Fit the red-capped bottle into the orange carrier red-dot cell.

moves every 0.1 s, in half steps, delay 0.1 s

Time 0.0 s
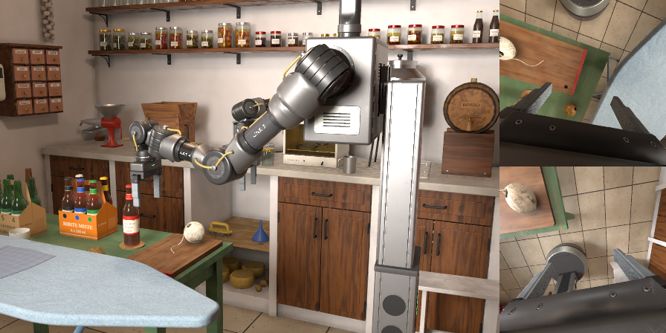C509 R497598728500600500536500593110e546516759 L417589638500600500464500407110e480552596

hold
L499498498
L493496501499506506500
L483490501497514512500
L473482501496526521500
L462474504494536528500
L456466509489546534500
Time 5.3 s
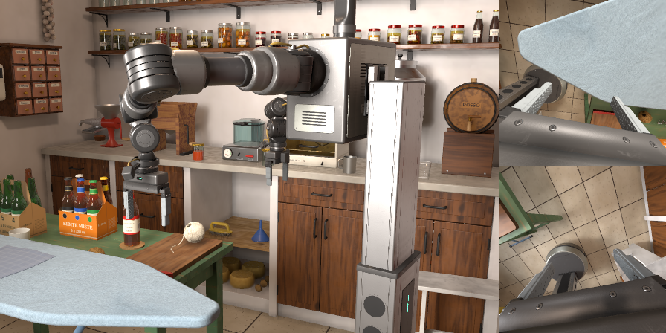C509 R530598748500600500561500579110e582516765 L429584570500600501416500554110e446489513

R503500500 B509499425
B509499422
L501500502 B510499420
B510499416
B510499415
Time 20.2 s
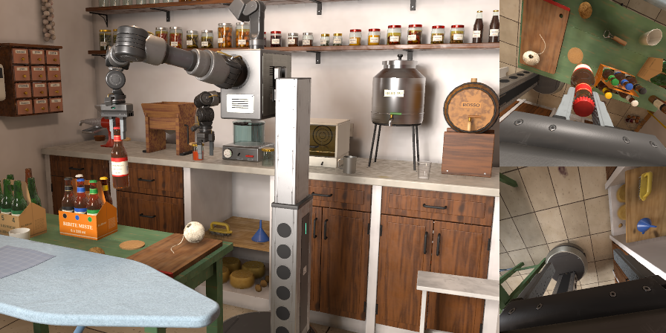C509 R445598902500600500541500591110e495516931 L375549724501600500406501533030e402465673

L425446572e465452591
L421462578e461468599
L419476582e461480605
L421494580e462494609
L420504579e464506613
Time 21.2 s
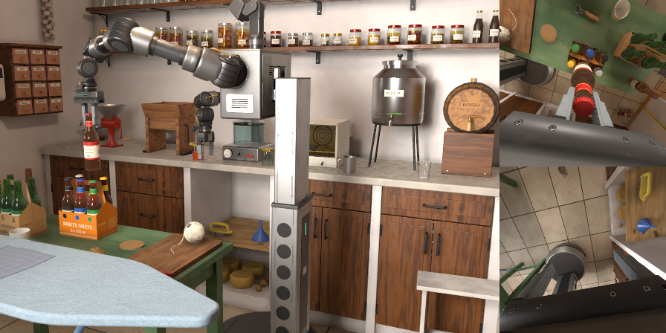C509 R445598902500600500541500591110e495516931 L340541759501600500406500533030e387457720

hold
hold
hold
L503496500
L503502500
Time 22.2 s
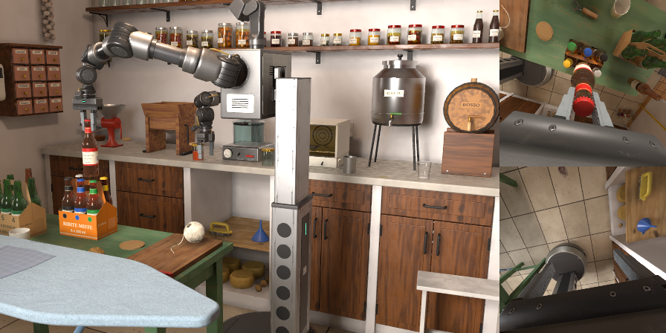C509 R445598902500600500541500591110e495516931 L339549759500600500406500533030e385461721

L500582497
L500584497
L500576497
L502564499
L502554499
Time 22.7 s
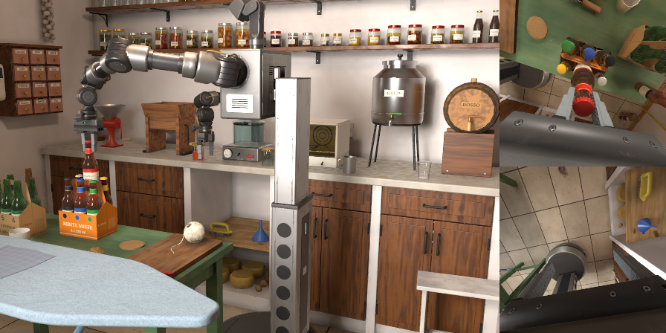C509 R445598902500600500541500591110e495516931 L338570759500600500406500533030e382474722

L503548500
L503548500
L503548500
L503550500
L503554500
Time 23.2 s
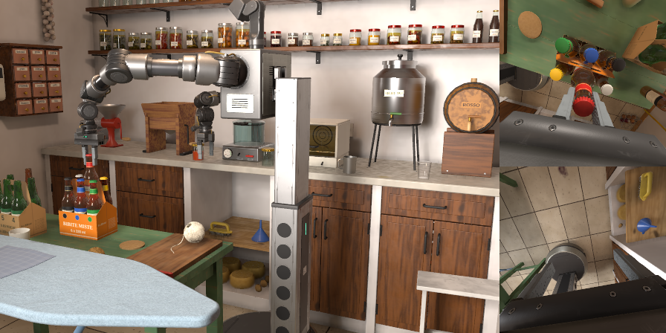C509 R445598902500600500541500591110e495516931 L338584759500600500406500533030e381484723

L502560499
L502566499
L502562499
L501554502e502550516
L501538502e503542510
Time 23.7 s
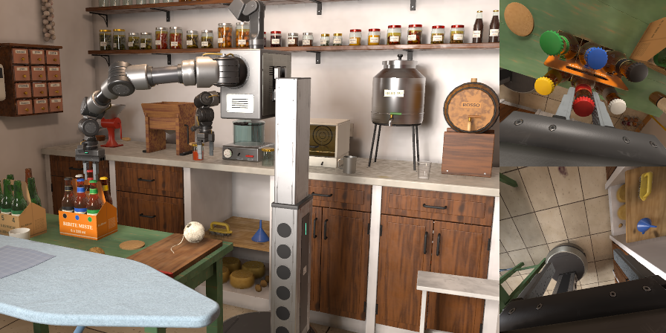C509 R445598902500600500541500591110e495516931 L338600758500600500406500533030e381496727

L503526500
L502512499
hold
hold
hold
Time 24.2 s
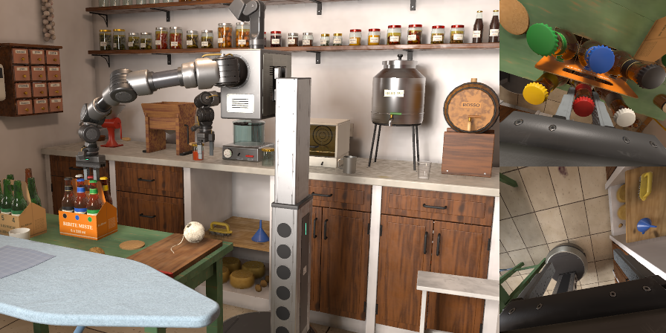C509 R445598902500600500541500591110e495516931 L339605759500600500406500533030e382502729

hold
L500502500500500500516
hold
hold
hold
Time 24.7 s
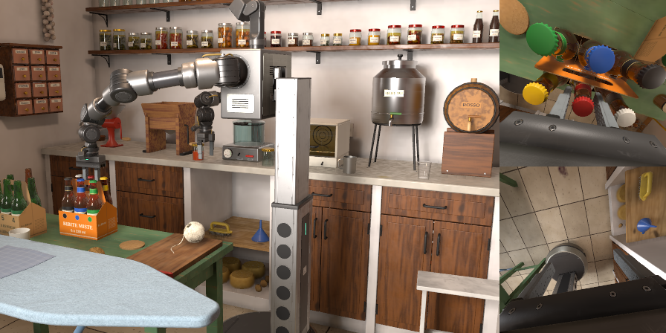C509 R445598902500600500541500591110e495516931 L339605759500600500406500533046e382502729

L500494500
L502484499
L502462499
L502440499
L500414500
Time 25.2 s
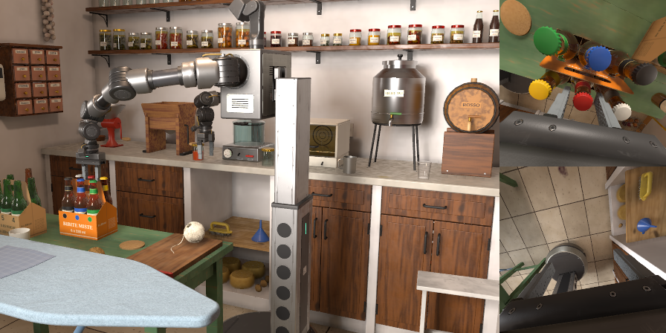C509 R445598902500600500541500591110e495516931 L339600759500600500406500533046e381500727

L500396500
L500394500500500500540
L500402500499500498540
L502424499499500498540
L500448500499500498540
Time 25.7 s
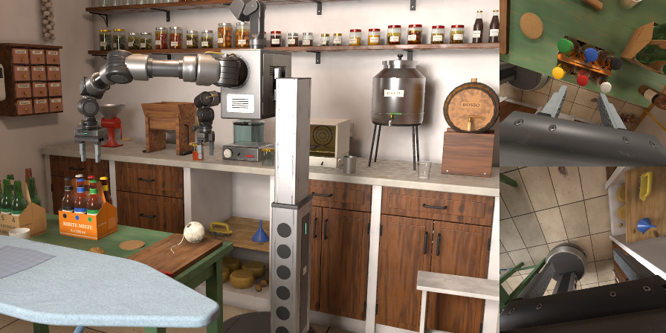C509 R445598902500600500541500591110e495516931 L338577759500600500406500533064e381485721

L500472500500500500539e502476496
hold
hold
hold
hold
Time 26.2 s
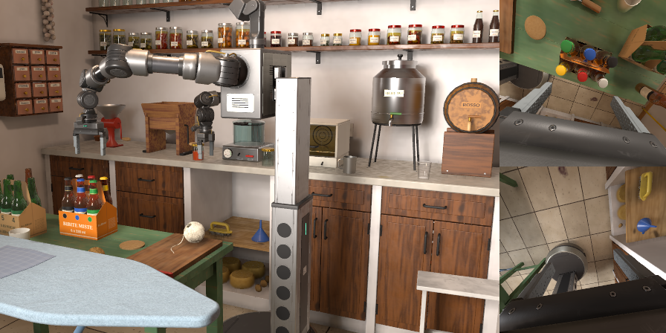C509 R445598902500600500541500591110e495516931 L339571759500600500406500533110e381480721

hold
hold
hold
hold
hold
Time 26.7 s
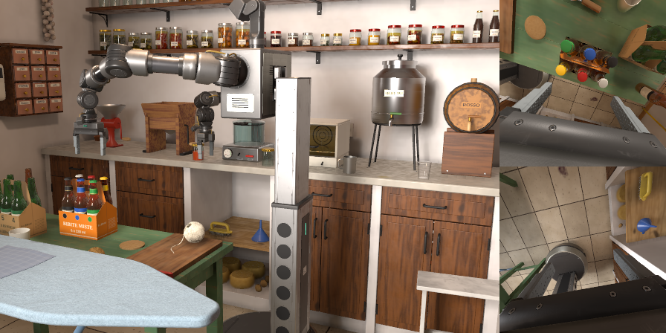C509 R445598902500600500541500591110e495516931 L339572759500600500406500533110e381480721

hold
hold
hold
hold
hold
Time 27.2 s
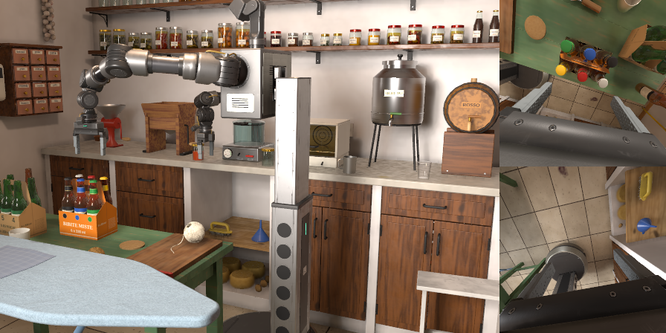C509 R445598902500600500541500591110e495516931 L339572759500600500406500533110e381480721

done
